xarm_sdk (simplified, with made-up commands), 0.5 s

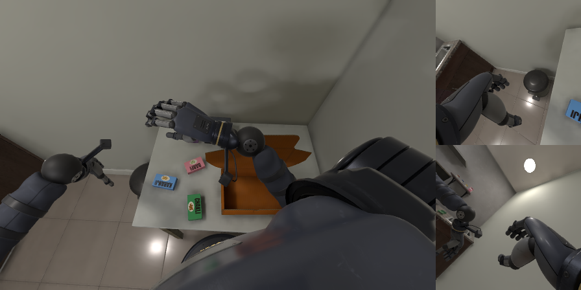R 430 -51 373, 68 56 -47, 23 46 86, 50, tips 15 15 124, 21 79 125, 4 79 125, -12 80 122, -27 82 109. L 532 182 144, -11 -10 -99, -96 -26 14, 80, tips 15 0 125, 21 -95 125, 4 -94 125, -12 -95 122, -27 -92 108. Base. Head -30 57. Camera 115 -34 738, 47 -27 -84, -50 -87 0
right.set_servo_cartesian([429.8, -50.6, 372.9, 118.9, 10.6, 135.4])
right.set_gripper_position(440)
right.move_thumb(15.2, 14.5, 124.2)
right.move_index(21.0, 79.1, 125.5)
right.move_middle(4.0, 79.3, 125.3)
right.move_ring(-12.5, 80.1, 121.7)
right.move_little(-27.2, 82.3, 109.2)
left.set_servo_cartesian([532.0, 182.3, 144.3, 172.2, -3.6, -74.1])
left.set_gripper_position(705)
left.move_thumb(15.3, 0.3, 124.5)
left.move_index(20.9, -94.6, 125.2)
left.move_middle(4.1, -94.2, 125.3)
left.move_ring(-12.4, -95.0, 121.6)
left.move_little(-26.9, -92.4, 107.9)
base.move(0.0, 0.0, 0.0)
head.move(-29.8, 57.3)

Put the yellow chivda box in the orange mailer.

right.set_servo_cartesian([426.5, -51.1, 374.2, 118.8, 10.7, 135.4])
right.set_gripper_position(444)
right.move_thumb(15.3, 14.3, 124.3)
right.move_index(21.0, 78.9, 125.4)
right.move_middle(4.0, 79.8, 125.0)
right.move_ring(-12.5, 79.9, 121.7)
left.set_servo_cartesian([529.3, 182.0, 146.0, 172.1, -3.6, -73.6])
left.set_gripper_position(709)
left.move_thumb(15.4, 0.5, 124.5)
left.move_index(20.9, -94.7, 125.2)
left.move_middle(4.1, -94.4, 125.3)
left.move_ring(-12.5, -94.4, 121.6)
left.move_little(-27.7, -96.0, 106.3)
base.move(59.3, -0.5, -1.3)
